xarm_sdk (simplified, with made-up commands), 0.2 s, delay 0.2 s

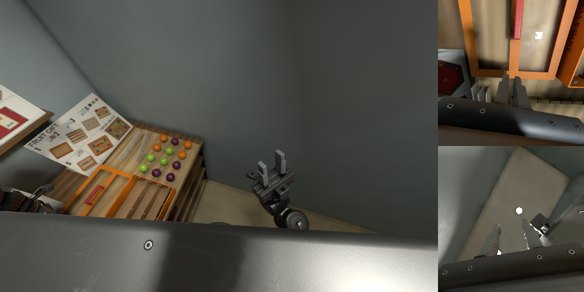R 285 -107 528, 18 30 94, -56 82 -15, 40. L 186 703 127, 0 0 -100, -42 -91 0, 10. Base. Camera 120 5 829, 56 3 -83, 5 -100 0
right.set_servo_cartesian([285.1, -107.3, 528.3, -9.2, 18.0, 31.5])
right.set_gripper_position(311)
left.set_servo_cartesian([185.8, 703.2, 127.5, 180.0, 0.0, -24.9])
left.set_gripper_position(77)
base.move(0.0, 0.0, 0.0)

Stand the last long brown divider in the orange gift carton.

right.set_servo_cartesian([286.2, -107.8, 528.0, -9.2, 18.0, 31.5])
left.set_servo_cartesian([186.9, 702.8, 127.5, 180.0, 0.1, -25.0])
base.move(-0.1, 0.0, 8.6)
